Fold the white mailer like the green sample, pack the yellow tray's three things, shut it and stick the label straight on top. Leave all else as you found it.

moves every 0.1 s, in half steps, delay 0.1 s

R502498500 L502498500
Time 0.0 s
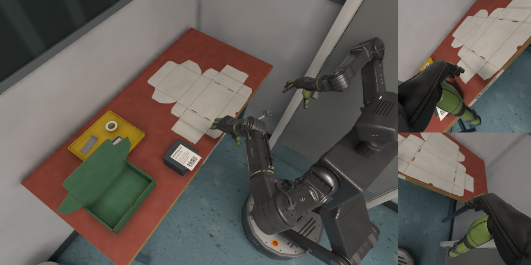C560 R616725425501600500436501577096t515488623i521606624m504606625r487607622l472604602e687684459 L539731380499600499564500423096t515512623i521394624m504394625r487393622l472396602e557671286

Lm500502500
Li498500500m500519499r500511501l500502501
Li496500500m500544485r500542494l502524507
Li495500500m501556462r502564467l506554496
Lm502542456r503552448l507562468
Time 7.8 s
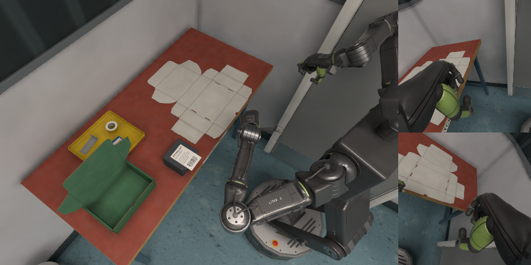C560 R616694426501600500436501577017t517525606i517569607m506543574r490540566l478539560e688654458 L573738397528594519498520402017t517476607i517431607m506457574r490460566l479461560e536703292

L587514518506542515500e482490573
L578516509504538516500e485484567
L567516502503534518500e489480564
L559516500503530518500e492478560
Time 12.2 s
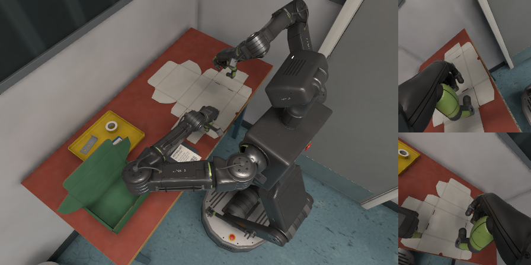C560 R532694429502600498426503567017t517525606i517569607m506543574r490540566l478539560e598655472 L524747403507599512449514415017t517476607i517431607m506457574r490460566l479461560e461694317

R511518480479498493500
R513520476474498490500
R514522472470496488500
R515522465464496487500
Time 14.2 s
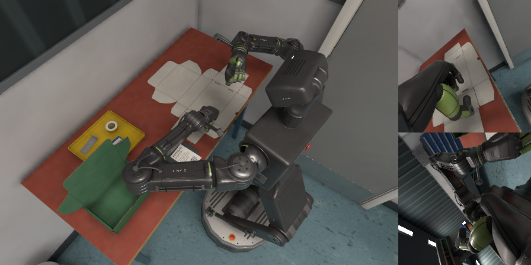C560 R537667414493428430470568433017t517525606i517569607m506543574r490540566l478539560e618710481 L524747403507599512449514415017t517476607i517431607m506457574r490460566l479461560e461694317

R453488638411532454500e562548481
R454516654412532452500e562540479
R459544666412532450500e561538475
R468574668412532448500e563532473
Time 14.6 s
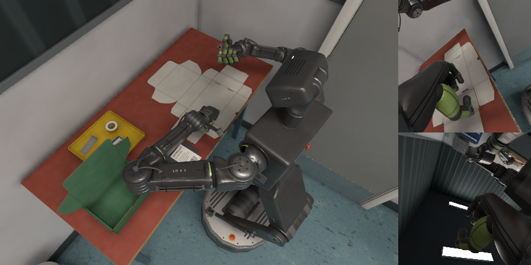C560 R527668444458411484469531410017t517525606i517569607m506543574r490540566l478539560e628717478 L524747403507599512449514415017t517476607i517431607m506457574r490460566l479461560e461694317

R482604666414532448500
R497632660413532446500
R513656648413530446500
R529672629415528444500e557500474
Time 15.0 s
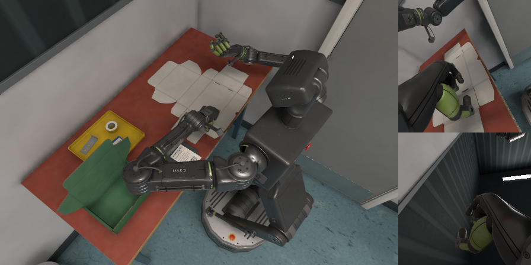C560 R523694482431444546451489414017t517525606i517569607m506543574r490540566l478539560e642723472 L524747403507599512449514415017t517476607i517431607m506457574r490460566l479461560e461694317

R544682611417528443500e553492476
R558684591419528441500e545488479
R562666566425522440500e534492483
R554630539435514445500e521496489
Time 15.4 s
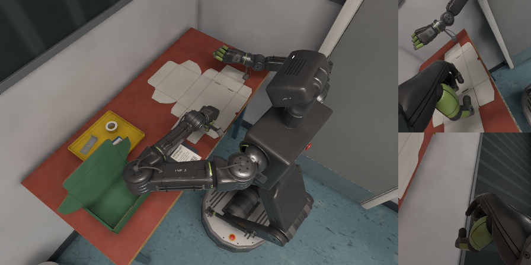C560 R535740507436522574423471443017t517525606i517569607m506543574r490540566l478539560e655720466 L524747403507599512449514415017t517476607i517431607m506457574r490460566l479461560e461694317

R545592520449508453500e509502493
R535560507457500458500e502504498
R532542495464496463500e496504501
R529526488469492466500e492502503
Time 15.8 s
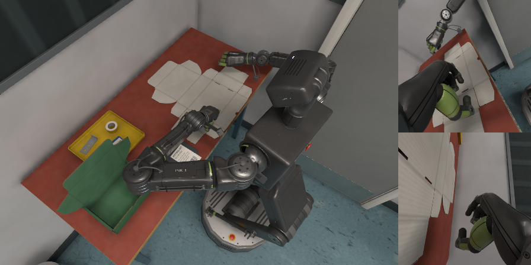C560 R543756510450560563415479452017t517525606i517569607m506543574r490540566l478539560e656720465 L524747403507599512449514415017t517476607i517431607m506457574r490460566l479461560e461694317

R530516482469490470500e491500505
R529506476472486472500e491504505
R530502471474486473500e489504506
R530494469474484475500e488506504
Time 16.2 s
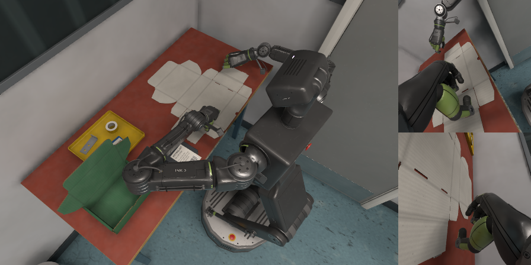C560 R550761504463583542415488448017t517525606i517569607m506543574r490540566l478539560e654721466 L524747403507599512449514415017t517476607i517431607m506457574r490460566l479461560e461694317

R532490467474482477500e488508504
R533488465477482479500e488508504
R535486465477482481500e490506503
R536482467479482483500e488504504
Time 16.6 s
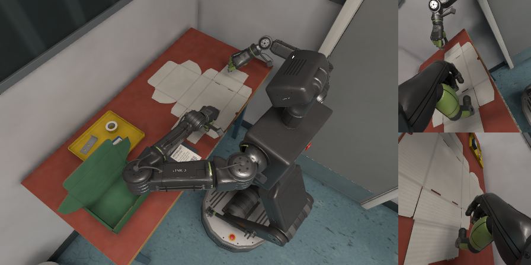C560 R557759498471593524420490441017t517525606i517569607m506543574r490540566l478539560e653722467 L524747403507599512449514415017t517476607i517431607m506457574r490460566l479461560e461694317

R534480469482482484500e488506504
R534480471482482486500e489504506
R534480473484482486500e489504506
R533478475486482488500e488504504
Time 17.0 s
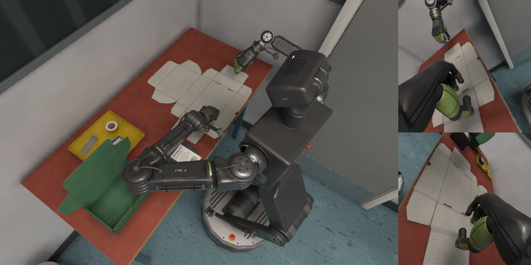C560 R565756491479598507428490432017t517525606i517569607m506543574r490540566l478539560e651723467 L524747403507599512449514415017t517476607i517431607m506457574r490460566l479461560e461694317

R531478475486482490500e490504503
R529480480488484490500e492504503
R528482482491486491500e492504503
R524482484491488493500e494502501
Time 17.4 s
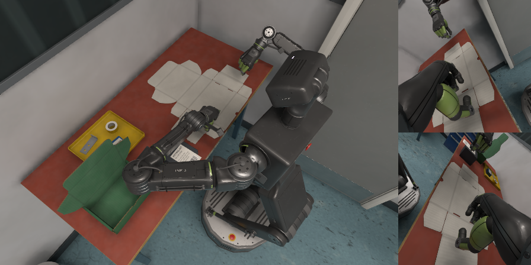C560 R572752486486599496436488424017t517525606i517569607m506543574r490540566l478539560e650723468 L524747403507599512449514415017t517476607i517431607m506457574r490460566l479461560e461694317

R522484487493490495500e494502501
R519486489495490495500e494504501
R515490490495492497500
R509492493495494497500
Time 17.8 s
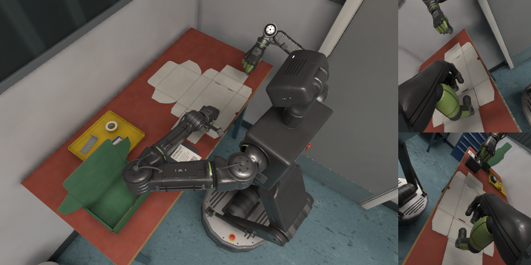C560 R576749484491599490441487420017t517525606i517569607m506543574r490540566l478539560e649724468 L524747403507599512449514415017t517476607i517431607m506457574r490460566l479461560e461694317

R507494495
R503496495
hold
hold
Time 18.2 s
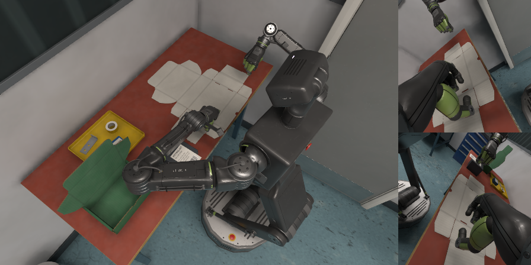C560 R577748483492599488443486419017t517525606i517569607m506543574r490540566l478539560e649723468 L524747403507599512449514415017t517476607i517431607m506457574r490460566l479461560e461694317

hold
hold
hold
R497496494
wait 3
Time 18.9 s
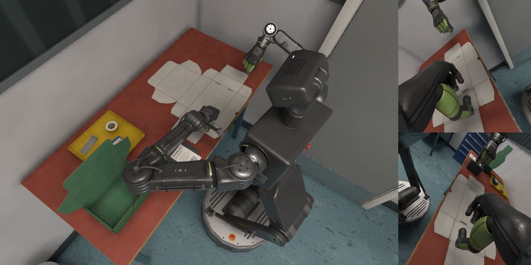C560 R577748483492599488443486419017t517525606i517569607m506543574r490540566l478539560e648723468 L524747403507599512449514415017t517476607i517431607m506457574r490460566l479461560e461694317

R502530498 L501532496
R502564498 L501566496
R501580496 L501580496
R502576498 L499578496
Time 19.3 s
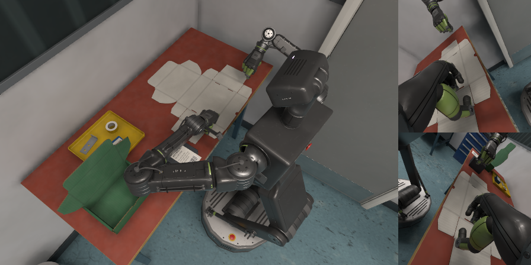C560 R577757483492599488443486419017t517525606i517569607m506543574r490540566l478539560e649726467 L524756403507599512449514415017t517476607i517431607m506457574r490460566l479461560e462699318

R502570498 L499572496
R501560496 L501562496
R501544496 L502546498
R499530496502500500500 L502532498
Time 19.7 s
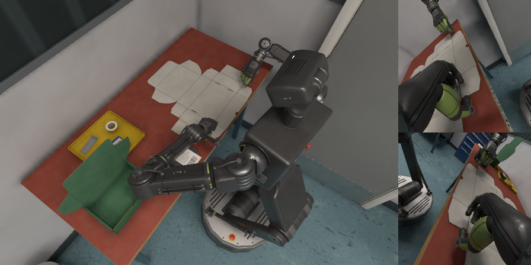C560 R578772483492599488443486419017t517525606i517569607m506543574r490540566l478539560e649731464 L524771402508599512449514415017t517476607i517431607m506457574r490460566l479461560e463708318

R500520498 L502522498
R499516496 L500516498
R499508496 L500508498
hold
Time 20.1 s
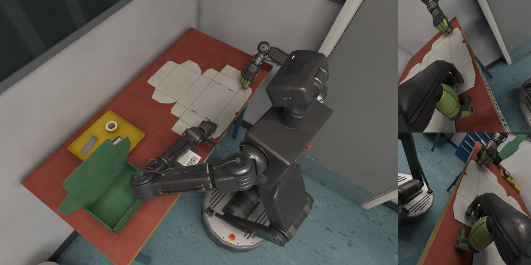C560 R578776483492599489443486419017t517525606i517569607m506543574r490540566l478539560e648733463 L524776403507599512449514415017t517476606i517431607m506457574r490460566l479461560e464712318

hold
R494500489 L505502507
R489502479 L512502516
R489502477 L515502518
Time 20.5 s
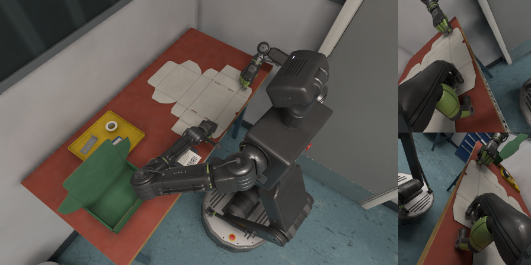C560 R576776481492599489443487419017t516525606i517569607m506543574r490540566l478539560e648734462 L525776404507599512449514415017t517475606i517431607m506457574r490460566l479461560e464713320

R491500481t501499501 L510502515
R494496485 L507496509
R494490487 L507490507e498492514
R494482487t501502500 L507482507e498488514
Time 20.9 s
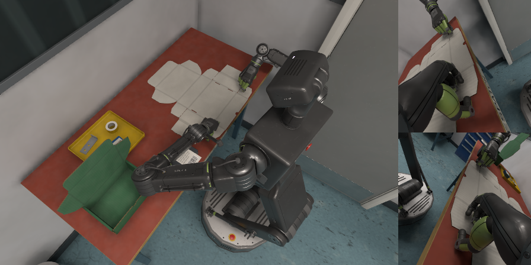C560 R575776479492599490442487419020t517522608i517569607m506543574r490540566l478539560e648734462 L527775406507599511449513415019t517478607i517431607m506457574r490460566l479461560e464714323

R494476487t501503498 L507476507
R494470485t500505497 L509470509t499496497
R493470483t500507496 L511468508502502500500t499495496
R491470481t500508496 L512466510t499493496
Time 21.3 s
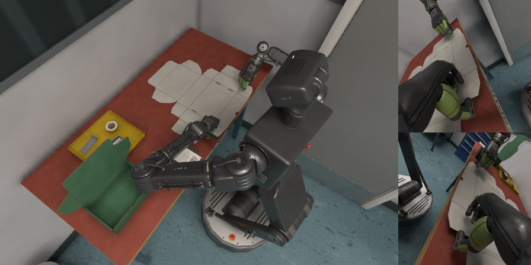C560 R575770478492599490442487419022t517519608i517569607m506543574r490540566l478539560e649732463 L527770407507599511449513415021t517480609i517431607m506457574r490460566l479461560e463711325

R491474479t500509496 L512470514t499492496
R499484480498502500500t500509496 L508480515502504498500
R507496481498506500500t500510496 L506494513502508498500t500491496
R521504479498512500500 L502500514502512500500t500491497
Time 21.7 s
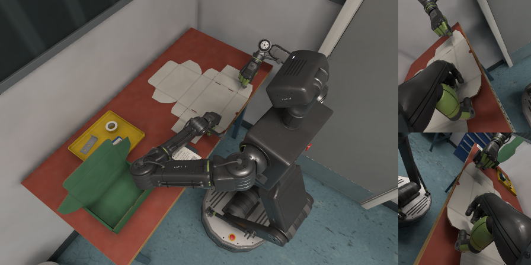C560 R575766476492599490440488421019t515523605i517569607m506543574r490540566l478539560e651731463 L528766409507599511446513417020t517479606i517431607m506457574r490460566l479461560e463708327

R529506476496516501500t503508499 L500500516502516500500t499490497
R533504479498518500500t502503501 L498502516500518500500t500496500
R534496481500516502500t500497503 L498498512500516500500t500503502
R528496482500512500500t500495502 L497496508502514500500t500505503
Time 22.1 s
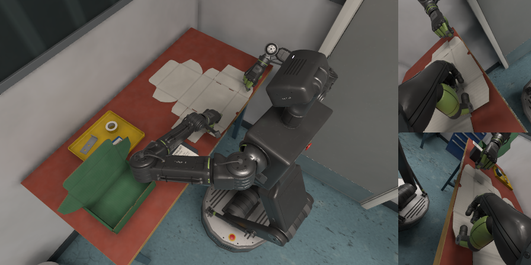C560 R580767473491599490432486428012t518530604i517569607m506543574r490540566l478539560e659728458 L528767412509599511438514423012t517471604i517431607m506457574r490460566l479461560e463705331

R516494486500510500500 L497494507502510500500
R500484486498506502500t500497501 L505484509504504497500
R489474481495502507500 L514472512505502495500e499490510
R483468480490500512500 L516468516511500490500e501496506
